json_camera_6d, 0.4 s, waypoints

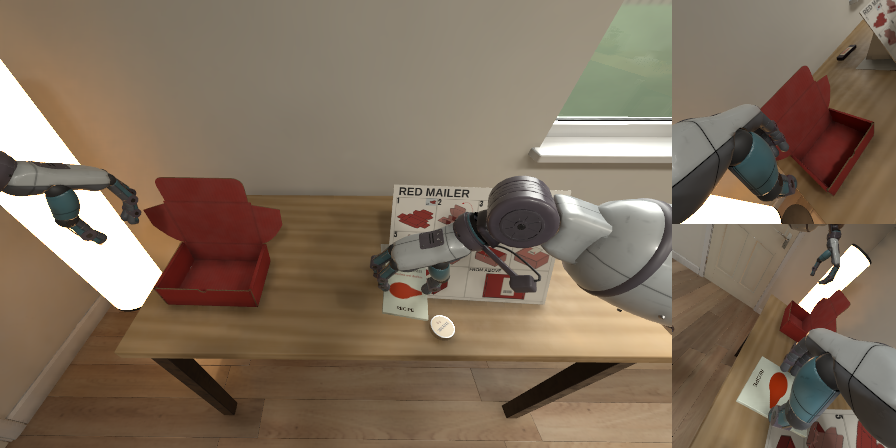R 146 126 540, 0 65 76, -98 -14 12, 66, tips 21 15 153, 30 99 155, 6 103 155. L -456 3 533, 0 73 69, -42 62 -66, 43, tips 21 -26 153, 30 -89 154, 6 -90 154. Base. Head 0 43. Camera 1410, 0 -73 -68
{"right": {"position": [0.146, 0.126, 0.540], "rotation": [-0.182, 0.745, -0.642, -0.983, -0.138, 0.118], "gripper": 0.066, "thumb": [0.021, 0.015, 0.153], "index": [0.030, 0.099, 0.155], "middle": [0.006, 0.103, 0.155]}, "left": {"position": [-0.456, 0.003, 0.533], "rotation": [0.907, 0.287, -0.309, -0.422, 0.623, -0.658], "gripper": 0.043, "thumb": [0.021, -0.026, 0.153], "index": [0.030, -0.089, 0.154], "middle": [0.006, -0.090, 0.154]}, "base": [0.000, 0.000, 0.000], "head": [0.000, 0.751]}

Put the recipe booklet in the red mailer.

{"right": {"position": [-0.006, 0.126, 0.541], "rotation": [-0.120, 0.747, -0.654, -0.993, -0.091, 0.079], "gripper": 0.051, "thumb": [0.023, 0.041, 0.149], "index": [0.030, 0.083, 0.153], "middle": [0.006, 0.092, 0.152]}, "left": {"position": [-0.457, 0.002, 0.532], "rotation": [0.907, 0.286, -0.310, -0.422, 0.625, -0.657], "gripper": 0.044, "thumb": [0.022, -0.027, 0.153], "index": [0.030, -0.090, 0.154], "middle": [0.006, -0.090, 0.154]}, "base": [0.000, 0.000, 0.000], "head": [0.001, 0.752]}
